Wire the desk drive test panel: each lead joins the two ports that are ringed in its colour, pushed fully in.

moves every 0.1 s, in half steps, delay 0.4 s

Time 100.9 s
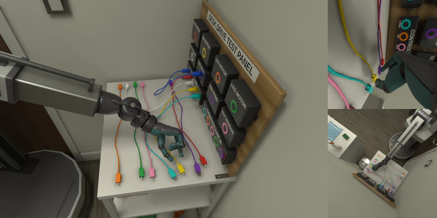C546 R518652337531564430590503543009t515528622i515568623m506536587r491531579l482533570e456606356

R507522482
R504520490
hold
hold
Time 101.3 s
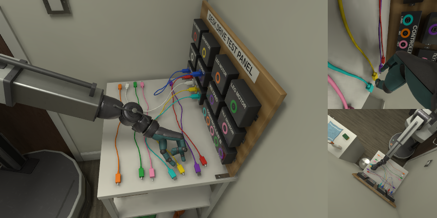C546 R521654333532564431590502544009t515528622i515568623m506536587r491531579l482533570e458608352

hold
Rt500503500i500497500
Rt500505500i501494499
Ri501491499
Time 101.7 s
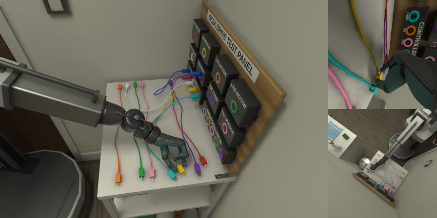C546 R522658331533564431589502545009t515528622i515568623m506536587r491531579l482533570e459611350

Rt500505500i501496500
Rt500504500i501496499
Rt501505498i500501500m500500499r500500499
Rt501510496i500495499m500499496r500499496l501499497
